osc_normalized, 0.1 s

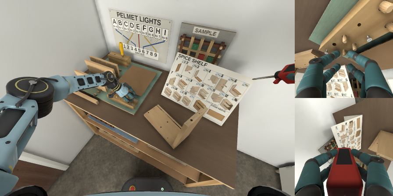R 364 -403 467, 64 0 -76, -59 64 -49, 29, tips 19 -22 129, 19 24 130, -19 26 130, -19 -24 130. L 607 94 68, 16 -51 -84, 95 30 0, 16, tips 18 16 131, 19 -16 131, -19 -16 131, -19 16 131. Base. Head 0 52. Camera 128 -2 665, 62 0 -79, 0 -100 0

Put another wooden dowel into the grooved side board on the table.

[0.000, 0.000, 0.000, 0.000, 0.000, 0.000, 0.74, 0.000, 0.000, 0.000, 0.000, 0.000, 0.000, 0.000, 0.000, 0.000, 0.000, 0.000, 0.000, 0.000, 0.000, 0.000, 0.000, 0.000, 0.000, 0.71, 0.000, 0.000, 0.000, 0.000, 0.000, 0.000, 0.000, 0.000, 0.000, 0.000, 0.000, 0.000, 0.000, 0.000, 0.000, 0.000, 0.000]
